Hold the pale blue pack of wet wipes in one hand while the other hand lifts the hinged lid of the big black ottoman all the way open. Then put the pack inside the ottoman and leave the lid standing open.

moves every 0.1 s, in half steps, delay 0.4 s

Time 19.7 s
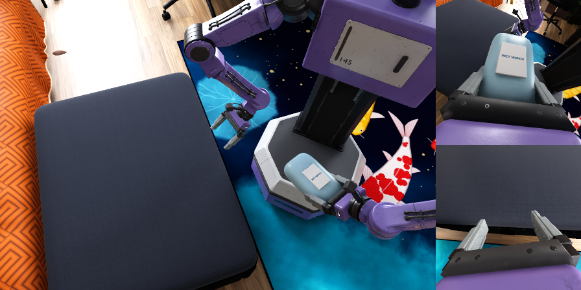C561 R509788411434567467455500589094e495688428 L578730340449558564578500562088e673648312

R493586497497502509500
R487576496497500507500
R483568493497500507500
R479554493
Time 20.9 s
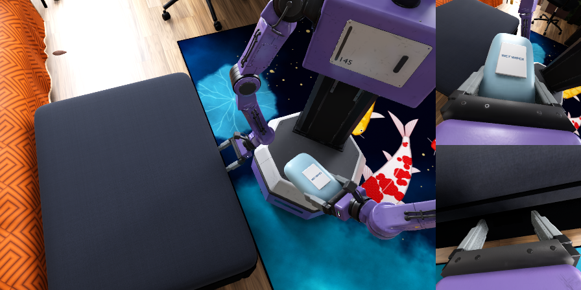C561 R509824406423558474468500595094e527713427 L578729340449558564578500562088e673649312

R500504500500500500460
R500502502500500500460
R500502502500500500490
R500502502500500500490
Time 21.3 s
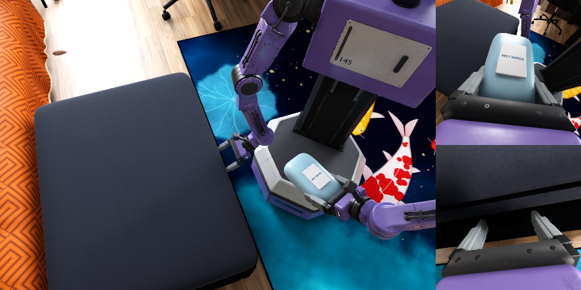C561 R508824406422557474468500595073e528713427 L578730340449558564578500562088e673649312

R500502502500500500490
hold
hold
hold
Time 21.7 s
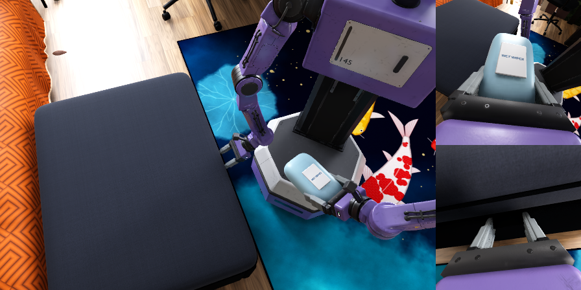C561 R508824406422557474467500595060e528713427 L578730340449558564578500562088e673649312

hold
R500492502500500498500
R502478502
R503456504501500496500e427466497
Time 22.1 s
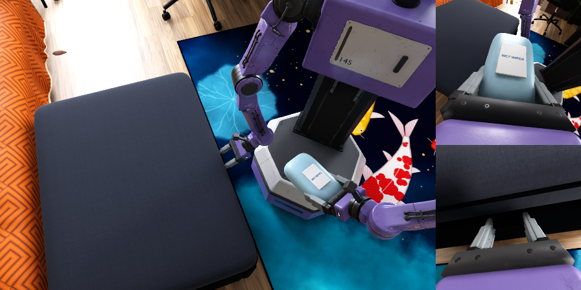C561 R508824406422557474467500595060e528713427 L578730340449558564578500562088e673649312

R503438504501500494500
R502420502501500494500
R500404502503500493500 L502500500
R498390500503500491500
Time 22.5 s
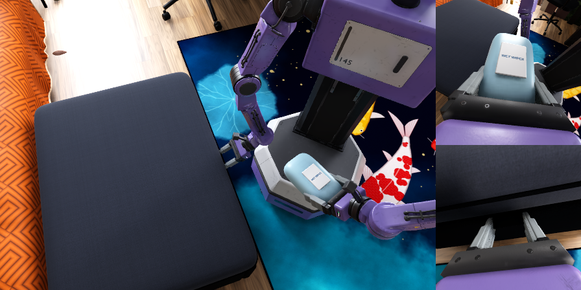C561 R509822406423558474467500595060e522711426 L578730340449558564578500562088e673649312

R494382499503500491500
R490378498503500493500
R487378496503500493500e426408534
R483384496503500495500
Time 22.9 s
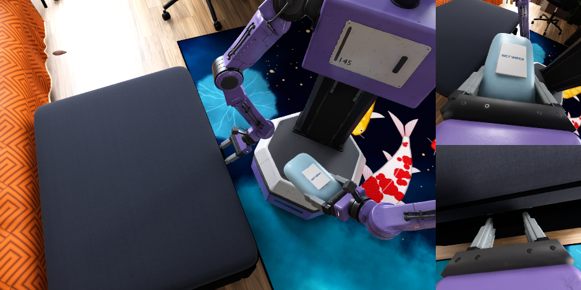C561 R509808406427564475467500595060e505699426 L578730340449558564578500562088e673649312

R481392495503500495500
R481404495502500498500
R483420495
R485438496500500502500
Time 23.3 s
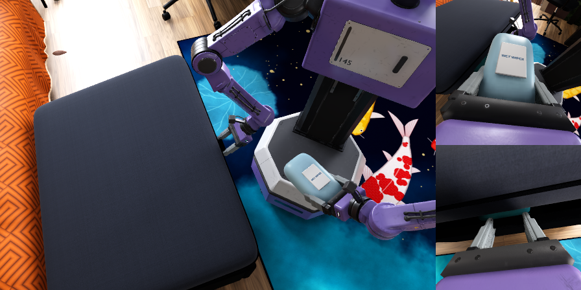C561 R508787406433571477468500595060e491683432 L578730340449558564578500562088e673649312

R489456496
R494468499
hold
hold
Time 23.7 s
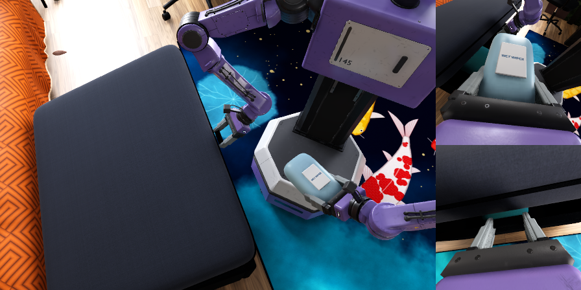C561 R505771405437574478468500595060e485671440 L578730340449558564578500562088e673649312

hold
hold
L502498502
L502494502
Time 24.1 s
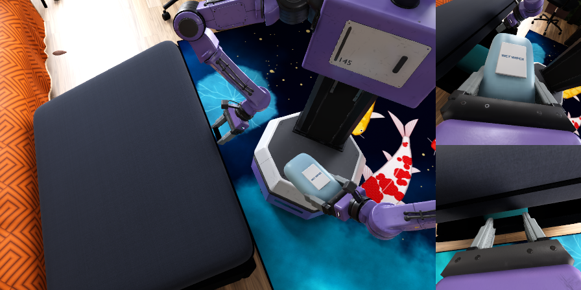C561 R504767405437575478468500595060e484668442 L578730340449558564578500562088e673649312

Re503496493 L502488500e504488501
Re504492489 L500482500e502480500
Re505488483 L500476500e502472500
Re505488481 L502470502e502466500
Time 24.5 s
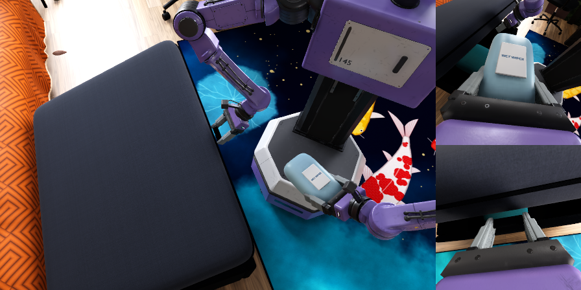C561 R504766405437575478468500595060e484668442 L578729340449558564578500562088e673648312

Re507486479 L502464500e504460499
R500500502e509484476 L502458500e504456499
Re513482476 L500454500e502452500
Re513480476 L500452500e502448500
